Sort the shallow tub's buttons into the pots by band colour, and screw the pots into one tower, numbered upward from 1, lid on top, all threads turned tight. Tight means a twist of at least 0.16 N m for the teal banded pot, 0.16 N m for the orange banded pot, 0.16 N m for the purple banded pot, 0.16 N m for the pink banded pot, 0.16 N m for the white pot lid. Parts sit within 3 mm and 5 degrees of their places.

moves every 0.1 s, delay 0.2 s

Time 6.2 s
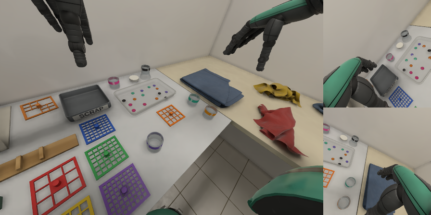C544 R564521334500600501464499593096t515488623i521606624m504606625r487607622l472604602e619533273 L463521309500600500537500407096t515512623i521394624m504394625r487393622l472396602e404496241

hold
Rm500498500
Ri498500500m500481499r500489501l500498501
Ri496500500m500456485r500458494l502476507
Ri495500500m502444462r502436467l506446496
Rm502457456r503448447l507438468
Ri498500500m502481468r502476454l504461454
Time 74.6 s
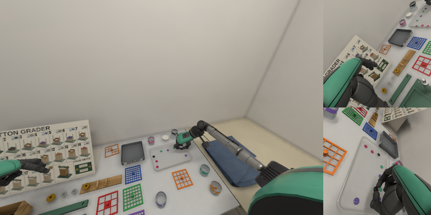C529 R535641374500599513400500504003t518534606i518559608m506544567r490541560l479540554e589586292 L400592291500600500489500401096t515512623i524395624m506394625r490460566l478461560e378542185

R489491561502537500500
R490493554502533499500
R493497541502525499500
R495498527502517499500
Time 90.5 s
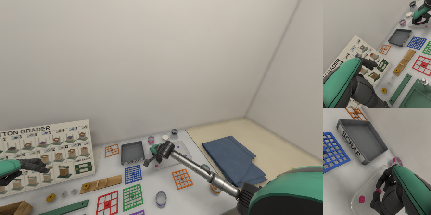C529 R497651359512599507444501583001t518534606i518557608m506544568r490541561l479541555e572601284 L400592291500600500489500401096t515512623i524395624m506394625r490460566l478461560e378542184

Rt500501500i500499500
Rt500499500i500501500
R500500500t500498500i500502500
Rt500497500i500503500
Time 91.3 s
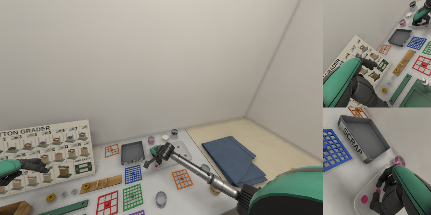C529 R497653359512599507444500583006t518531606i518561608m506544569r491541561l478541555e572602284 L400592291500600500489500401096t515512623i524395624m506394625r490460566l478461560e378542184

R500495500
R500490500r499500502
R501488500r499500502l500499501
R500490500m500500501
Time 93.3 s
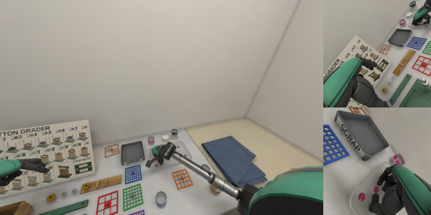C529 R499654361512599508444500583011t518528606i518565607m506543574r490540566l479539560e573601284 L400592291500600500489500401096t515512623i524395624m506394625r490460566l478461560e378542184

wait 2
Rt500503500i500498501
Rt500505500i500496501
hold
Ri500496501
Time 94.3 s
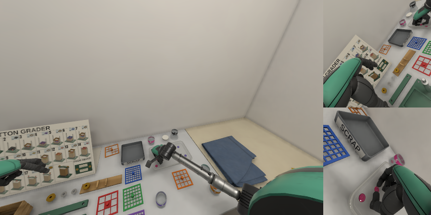C529 R499654361511599508444500583004t518533606i518561607m506543574r490540566l479539560e573601284 L400592291500600500489500401096t515512623i524395624m506394625r490460566l478461560e378542185

Rm500500497r500500497l500500497
R501500499t500502499i500497499m500500497
R501496499m500500497r500500497l501500498
R500490500i500498500m500500497l501501498
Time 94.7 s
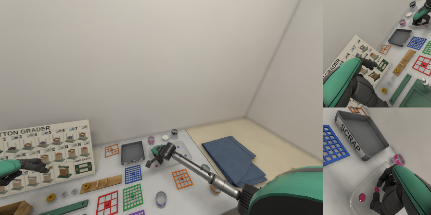C529 R499654361511599508444500583004t517533606i518560606m507543572r490540564l479539557e573601284 L400592291500600500489500401096t515512623i524395624m506394625r490460566l478461560e378542184

R500486500m500500497r500501498
R500483500t500502500i500499500l500501499e505495505
R501485500r500501499
R500490501i500498500
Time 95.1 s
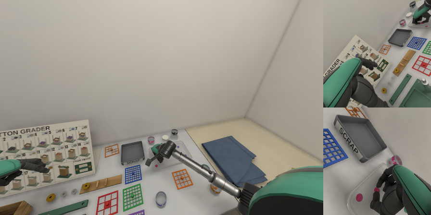C529 R499650360512599507444500583003t517533606i518559607m507543568r490541561l479540555e573601284 L400592291500600500489500401096t515512623i524395624m506394625r490460566l478461560e378542184

hold
hold
Rt500502499
R500499500i500498499
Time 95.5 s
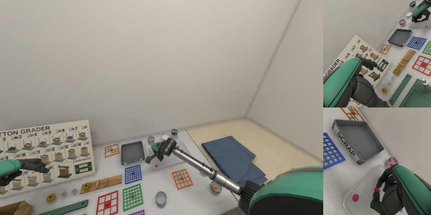C529 R499647361512599507444500583002t517534606i518559608m507543568r490541561l479540555e574600285 L400592291500600500489500401096t515512623i524395624m506394625r490460566l478461560e378542184

R499496503
R496493509
R491491520
R487490532
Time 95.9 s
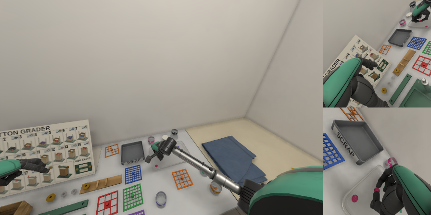C529 R499646361512599507444500583002t517534606i518558608m507543568r490541561l479540555e574600286 L400592291500600500489500401096t515512623i524395624m506394625r490460566l478461560e378542184

R482490546501499500500
R478491555
R479494553
R482497545
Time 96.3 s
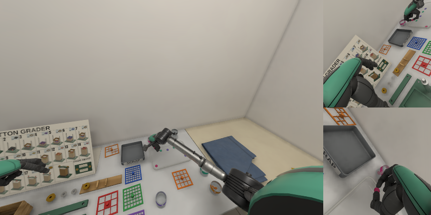C529 R493643376512599508444500583002t517534606i518558608m507543568r490541561l479540555e565597293 L400592291500600500489500401096t515512623i524395624m506394625r490460566l478461560e378542184

R488499530
R493499518
R498500507t501503499i501497499m500501500
Rr500500499l500500499
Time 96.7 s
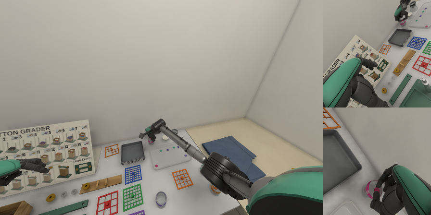C529 R487641392511599507444501583002t517534606i518558608m507543568r490541561l479540555e550590304 L400592291500600500489500401096t515512623i524395624m506394625r490460566l478461560e378542184

Rm500501499
hold
Rt500502499i500498499
Rt500501500i500499500m500500501
Rt500499500i500501500
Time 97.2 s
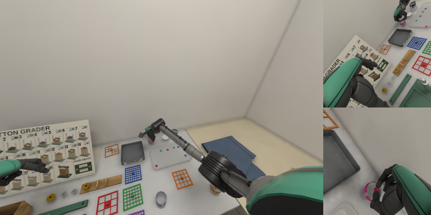C529 R486642393511599508444500583003t518534606i519558608m507544567r490541560l478541554e548589304 L400592291500600500489500401096t515512623i524395624m506394625r490460566l478461560e378542184

Rt500498500i500502500
Rt500497501i500503500
Rt500494501i499507500m500499502r500500502l500500502
Rt500496500m500499504l500499504
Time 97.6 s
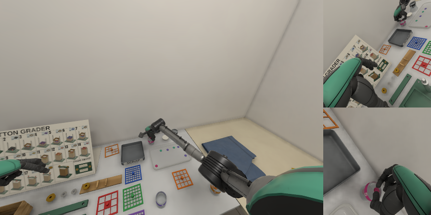C529 R486642393511599508444500583004t518533606i519559608m507544568r490541560l478540554e548589304 L400592291500600500489500401096t515512623i524395624m506394625r490460566l478461560e378542184

Rm500499505
R501500500500501500500r500500502l501499503
R503499499500505500500m500500502r500500502
R506499497500510500500r500500502
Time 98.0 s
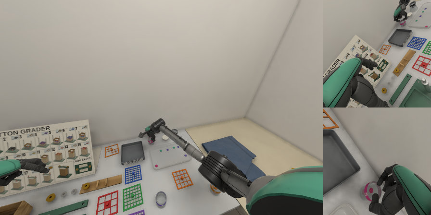C529 R486642393511599508444500583011t518528607i518566608m507543572r490541562l478540557e548589304 L400592291500600500489500401096t515512623i524395624m506394625r490460566l478461560e378542184

R512498493500519500500r500500502l500500501
R519499490500527500500m500500501
R524500488500534500500r500500502
R527502486500539500500r500499501
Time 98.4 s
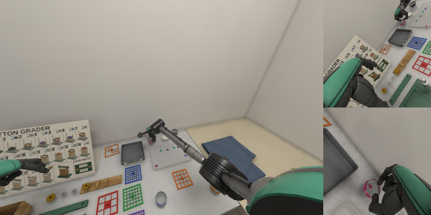C529 R489641392512599506456500590011t518528607i518566608m507543574r490541564l479539559e549591303 L400592291500600500489500401096t515512623i524395624m506394625r490460566l478461560e378542184

R528504485500542500500
R529505485500543499500e491505494
R529506485500543499500
R529507486500542499500
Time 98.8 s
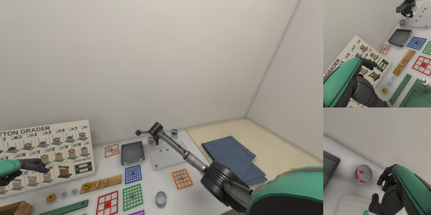C529 R499642386513599500507500600011t518528607i518566608m507543574r490540566l478539559e549596298 L400592291500600500489500401096t515512623i524395624m506394625r490460566l478461560e378542184

R527508486499539500500
R523506488499533500500
R516504491499524499500
R511503494499516499500
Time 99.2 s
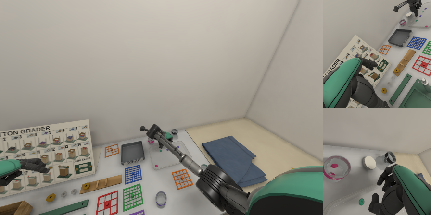C529 R511645380510599493561500580011t518528607i518566608m507543574r490540566l478539559e544597296 L400592291500600500489500401096t515512623i524395624m506394625r490460566l478461560e378542184

hold
R502500499
hold
hold
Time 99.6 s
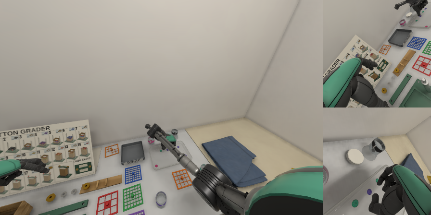C529 R516646377508599489579500562011t518528607i518566608m507543574r490540566l478539559e542596296 L400592291500600500489500401096t515512623i524395624m506394625r490460566l478461560e378542184

R501507499
R501515498
R501518498
R500516499
R500512500
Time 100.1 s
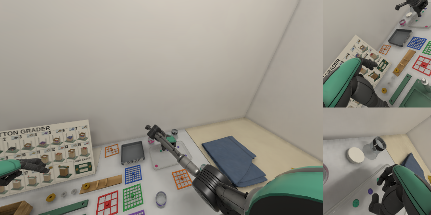C529 R516649376509599489578500562011t518528607i518566608m507543574r490540566l478539559e541597296 L400592291500600500489500401096t515512623i524395624m506394625r490460566l478461560e378542184

R500509500
R500506500
Rt500503500i500497500
R500503499500501500500t500505500i500496501
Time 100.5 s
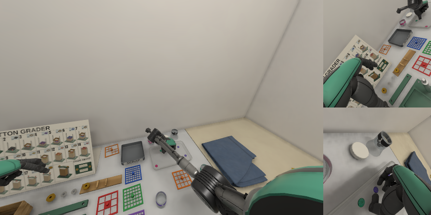C529 R516654376509599489578500562011t518528607i518566608m507543574r490540566l478539559e540597295 L400592291500600500489500401096t515512623i524395624m506394625r490460566l478461560e378542184

hold
Ri500496501
Ri500496501
Rt500501500i500496501
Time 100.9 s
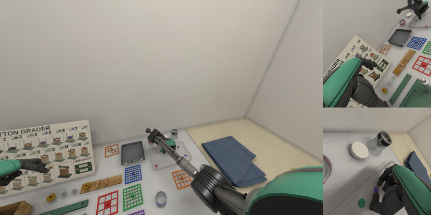C529 R516655377509599490579499561006t518532606i518562607m507543574r490540566l478539559e540597296 L400592291500600500489500401096t515512623i524395624m506394625r490460566l478461560e378542185

Rt500498500i500500501
Rt500501498i500499499m500500498r500500499l500500499
R499503499m500500497r500500497l501500497
R499500499t500503499i500497499m500500497
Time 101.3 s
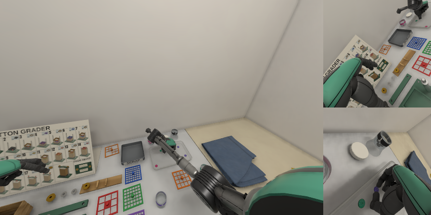C529 R516654377509599490579499561004t517532607i518559607m507543574r490540566l478539559e540597296 L400592291500600500489500401096t515512623i524395624m506394625r490460566l478461560e378542185

R499496499t500501500i500498500m500500497r500500497
R500490499i500498500m500500497r500500497l500501498
R501486500t500502500i500498500m500500497r500501498
R501484500l500501498
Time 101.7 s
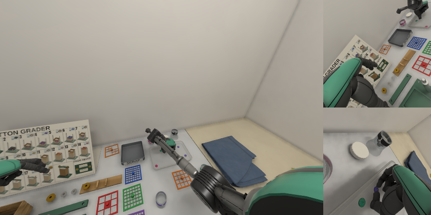C529 R516654376509599489579499561002t517533605i518559607m507543571r490540563l479539557e540597295 L400592291500600500489500401096t515512623i524395624m506394625r490460566l478461560e378542184

R500485500m500501498r500501499
R500490500i500497499
Rt500503499
hold
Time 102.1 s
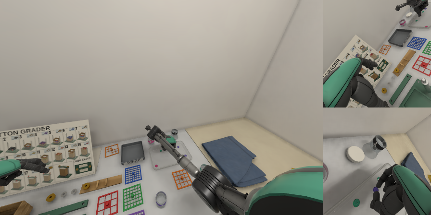C529 R516648376509599489579500562002t517534606i518558607m507543568r490541561l479540555e541597296 L400592291500600500489500401096t515512623i524395624m506394625r490460566l478461560e378542184

hold
R499497496500498500500
R498494490500497500500
R496492478500494500500e516511488
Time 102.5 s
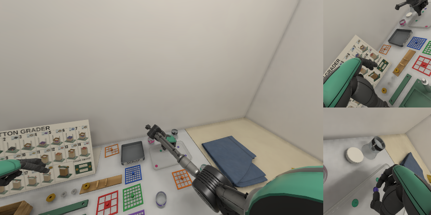C529 R516647376509599489579500561002t517534606i518558608m507544567r491541560l479540554e541597296 L400592291500600500489500401096t515512623i524395624m506394625r490460566l478461560e378542184

R494491465500491500500
R492493450500486500500
R490494440499483500500
R489495433499481500500
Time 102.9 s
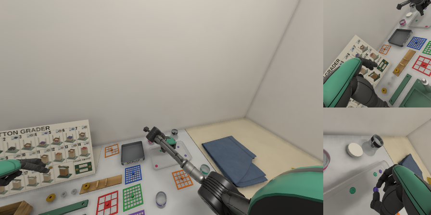C529 R514644368510599491574499568002t517534606i518558608m507544567r491541560l479540554e547601291 L400592290500600500489500401096t515512623i524395624m506394625r490460566l478461560e378542184

R488495431499481500500
R488496431499481500500e530508469
R489496432499481500500e529504473
R489496435499482500500e525501475
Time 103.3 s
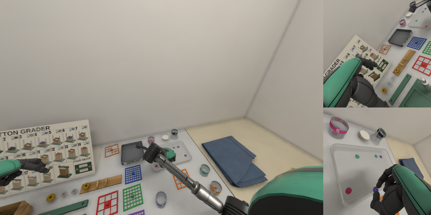C529 R510642343512599494554499584002t517534606i518558608m507544567r491541560l479540554e559608276 L400592291500600500489500401096t515512623i524395624m506394625r490460566l478461560e378542184

R490496440499483500500e520500478
R492497452499486500500e515500484
R495498465499490500500e510500489
R497499481499495500500
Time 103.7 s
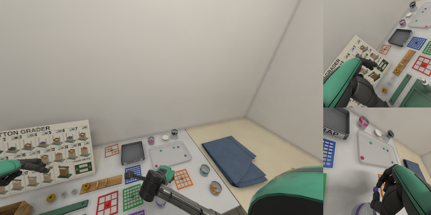C529 R505641317513599497531499595002t517534606i518558608m507544567r491541560l479540554e569609265 L400592291500600500489500401096t515512623i524395624m506394625r490460566l478461560e378542185

R498500492
R499500498500499500500
hold
hold
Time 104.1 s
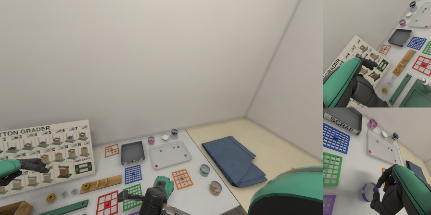C529 R503640307514599497522500598002t517534606i518558608m507544567r491541560l479540554e572609262 L400592291500600500489500401096t515512623i524395624m506394625r490460566l478461560e378542184

hold
R500503501
R500505501
R500505500
R500503500t501502499
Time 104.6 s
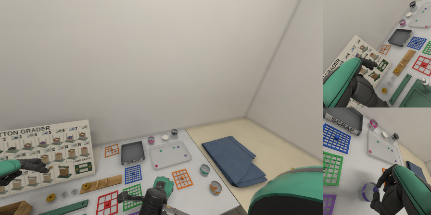C529 R503640307514599498521499598002t517534606i518558608m507544567r491541560l479540554e572609262 L400592291500600500489500401096t515512623i524395624m506394625r490460566l478461560e378542184

Rt500501500i500499500
Rt500499500i500501500
Rt500498500i500502500
Rt500497500i500503500
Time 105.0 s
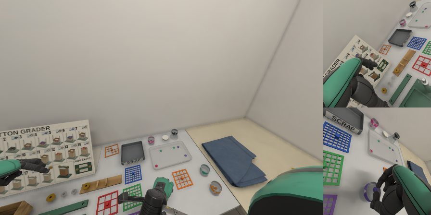C529 R503642307514599498521500598002t518534607i518558608m507544567r491541560l479540554e572609262 L400592291500600500489500401096t515512623i524395624m506394625r490460566l478461560e378542184

Rt500494501i499507500m500500503r500500502l500500502
Rt500496500m500499505r500499504l500498503
Rm500499505r500499505
R500500501m500500504r500499503l500499503
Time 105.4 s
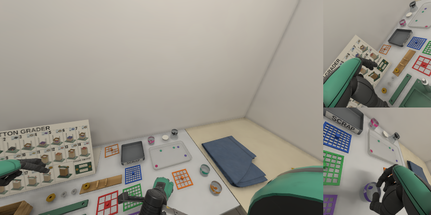C529 R503642307514599498521500598007t517530607i518561608m507544568r491541560l479540555e572609262 L400592291500600500489500401096t515512623i524395624m506394625r490460566l478461560e378542184

R500499505500496500500
R500499511500490500500r499500501
R500498521500481500500l500500501
R500499531500473500500m499500501
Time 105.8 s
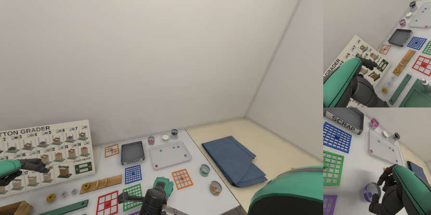C529 R503642308514599498519499598012t517528606i517566608m507544573r491540565l478539558e573609262 L400592291500600500489500401096t515512623i524395624m506394625r490460566l478461560e378542185

R500500540500465501500
R500502546500460501500e535469533
R500503549500458501500e532465535
R500504549500458500500
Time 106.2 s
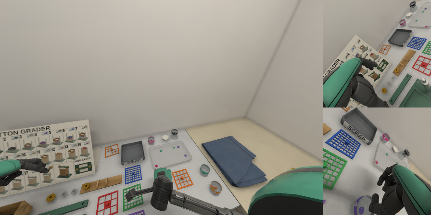C529 R503642320514599502484500599012t517528606i517566608m506544574r490540566l478539559e582603270 L400592291500600500489500401096t515512623i524395624m506394625r490460566l478461560e378542185

R500504549500457501500
R501504549500457501500
R501503547500460502500
R501503545500463502500
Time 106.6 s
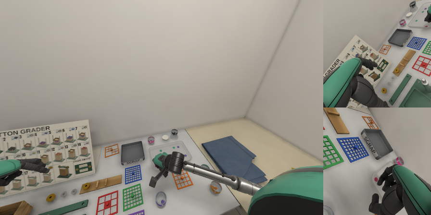C529 R503643339512599509431501573012t517528606i517566608m506544574r490540566l478539559e592590284 L400592291500600500489500401096t515512623i524395624m506394625r490460566l478461560e378542184

R501503544500465501500
R501503543500466501500
R500503541500466501500
R499503537501468501500
